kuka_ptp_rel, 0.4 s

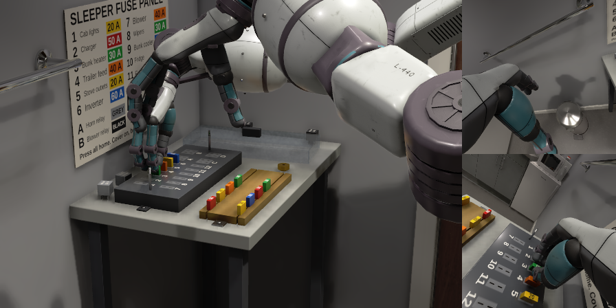R joints 50 31 -9 49 71 -83 -79, 781 -431 881, 5 9 -99, 43 90 11, 12, tips 21 43 152, 33 75 154, 8 75 154. L joints 68 28 -61 109 34 -95 62, 682 5 1100, 0 0 -100, -100 0 0, 119, tips 21 13 152, 30 -130 154, 6 -130 154. Torso joints 568. Base. Camera 625 1117 1408, 0 -95 -31, -100 1 -1

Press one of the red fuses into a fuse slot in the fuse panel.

R: PTP_REL {A1 -10.67, A2 2.33, A3 3.55, A4 19.52, A5 -4.15, A6 5.37, A7 20.85}
R: GRIP(22.8)
R: SET_thumb({thumb_x -0.2, thumb_y -2.5, thumb_z 1.1})
R: SET_index({index_x 1.1, index_y 2.9, index_z 0.2})
R: SET_middle({middle_x 1.0, middle_y 2.8, middle_z 0.1})
L: PTP_REL {A1 -0.02, A2 0.01, A3 0.01, A4 -0.19, A5 0.05, A6 0.16, A7 -0.11}
SET_base({forward 0.1, left -0.2, turn_left -0.05})
